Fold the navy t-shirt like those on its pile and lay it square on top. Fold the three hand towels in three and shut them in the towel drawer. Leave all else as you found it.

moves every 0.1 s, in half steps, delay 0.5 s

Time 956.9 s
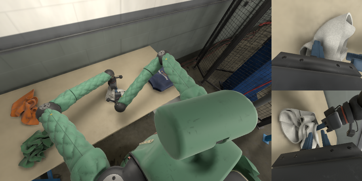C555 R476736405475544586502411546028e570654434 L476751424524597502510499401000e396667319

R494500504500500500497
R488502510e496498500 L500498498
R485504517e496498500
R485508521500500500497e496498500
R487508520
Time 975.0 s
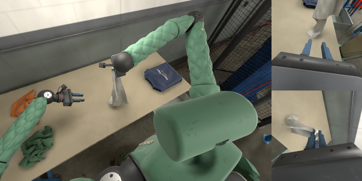C555 R481637384475577559469436570013e593584429 L425698365576555535541502409033e365661222

L596502497504484492500e499510520
L598506505504484494503
L588508509504486494500
L572512510504488494500
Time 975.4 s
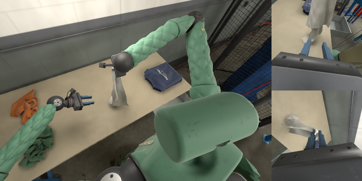C555 R481637384475577559469436570013e593584429 L445692358575549544550501414038e365659214

L550510508504492496500
L532506507
L516502503500498500500
L508500500
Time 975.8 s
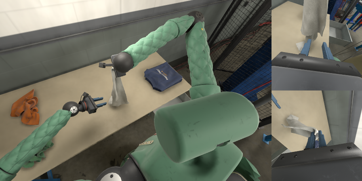C555 R481637384475577559469436570013e592584429 L464693358572544554560500420041e365661217

hold
hold
hold
hold
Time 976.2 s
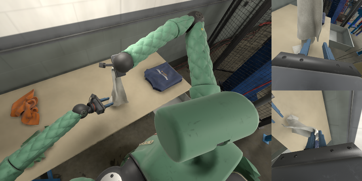C555 R481637384475577559469436570013e592584429 L473696360571540558563500423041e365664223

hold
hold
hold
hold
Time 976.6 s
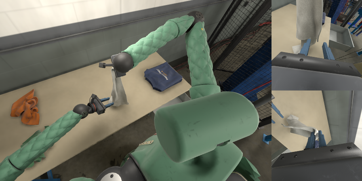C555 R481637384475577559469436570013e592584429 L474696360570541558564500423041e365664224

hold
hold
hold
hold
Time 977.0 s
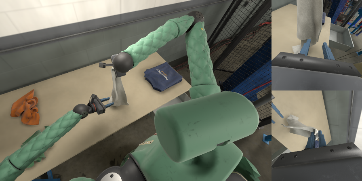C555 R481637384475577559469436570013e592584429 L474696360570541558564500423041e365664224

hold
hold
hold
hold
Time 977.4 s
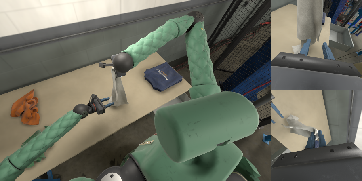C555 R481637384475577559469436570013e592584429 L474696360570541558564500423041e365664224

hold
hold
hold
hold
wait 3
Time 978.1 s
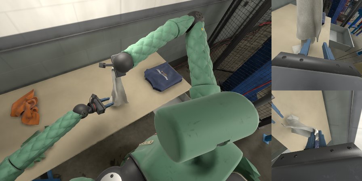C555 R481637384475577559469436570013e592584429 L474696360570541558564500423041e365664224

hold
hold
hold
hold
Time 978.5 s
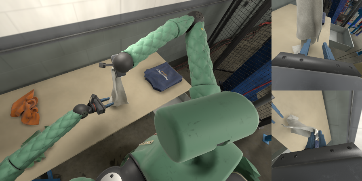C555 R481637384475577559469436570013e592584429 L474696360570541558564500423041e365664224

L512500504500500500497
L520504509e499506528
L531510517
L537512523500498502493
L541514525
L539512523
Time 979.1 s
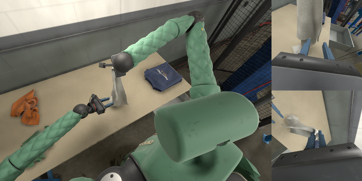C555 R481637384475577559469436570013e592584429 L474696360570541558564500423041e365664224

L533510517
L522506511
hold
hold
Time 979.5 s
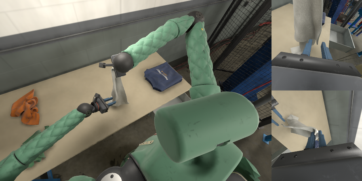C555 R481637384475577559469436570013e592584429 L479698363570541558564500423031e365666231

hold
L504498500
L504498500500500500483
hold
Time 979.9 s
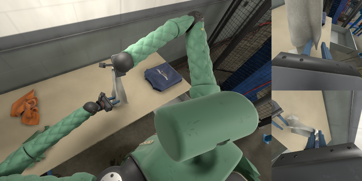C555 R481637384475577559469436570013e592584429 L485701368570541559564500423031e367671239

hold
hold
L506498500500500500493
L506498500500500500493
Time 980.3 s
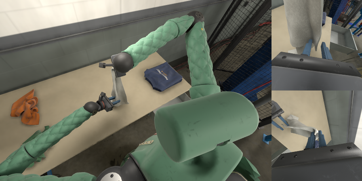C555 R481637384475577559469436570013e592583429 L485701368570541559564500423031e367671239

L504496500500500500495
hold
hold
hold
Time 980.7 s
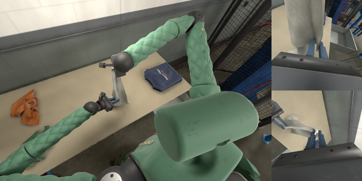C555 R481637384475577559469436570013e592584429 L485701368570541559564500423005e367671239

hold
hold
hold
hold
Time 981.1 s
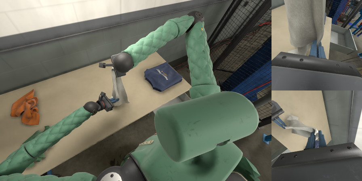C555 R481637384475577559469436570013e592584429 L485701368570541559564500423003e367671239

hold
hold
hold
hold
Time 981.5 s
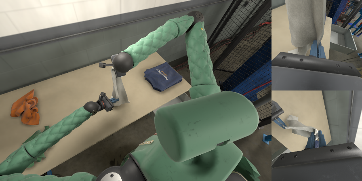C555 R481637384475577559469436570013e592584429 L485701368570541559564500423003e367671239

hold
hold
R504496500500498502500 L502496498500500502500
R506494502498498502500 L498494496500500504500
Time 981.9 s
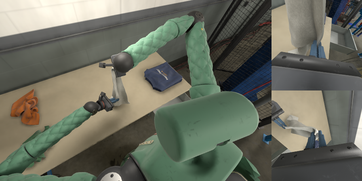C555 R481637384475577559469436570013e592584429 L485701368570541559564500423003e367671239

R508492504496496502500 L492490496498502506500
R510490506496494500500 L488486496496502508500
R512486510494490500500 L480480497494504510500
R512484514492488502500 L472474495494504512500
R513482518490486504500 L466466497493506516500
R513480522490484502500 L460458499493506518500e488450502
R511480528490484502500 L456454503491506518500
